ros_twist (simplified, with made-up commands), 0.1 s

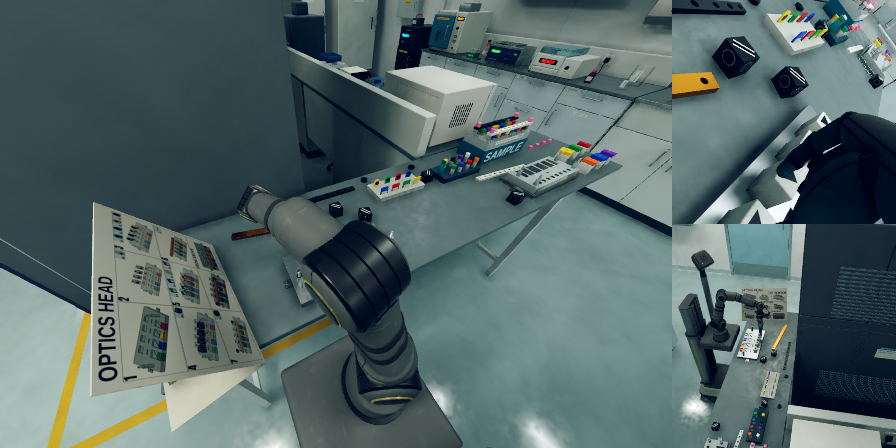R 425 3 92, -1 -1 -100, 14 -99 1, 28, tips 13 11 104, 13 67 105, 6 37 62. Base. Camera 11 123 583, 62 -31 -72, -45 -89 0

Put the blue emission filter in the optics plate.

twist: {linear: {x: 0.119, y: -0.093, z: 0.011}, angular: {x: -0.13, y: -0.05, z: 0.78}}
gripper: {position: 0.023}
thumb: {thumb_x: -0.002, thumb_y: 0.059, thumb_z: 0.000}
index: {index_x: -0.002, index_y: -0.065, index_z: 0.000}
middle: {middle_x: -0.010, middle_y: 0.000, middle_z: 0.009}
cmd_vel: {linear: {x: 0.000, y: 0.000}, angular: {z: 0.00}}
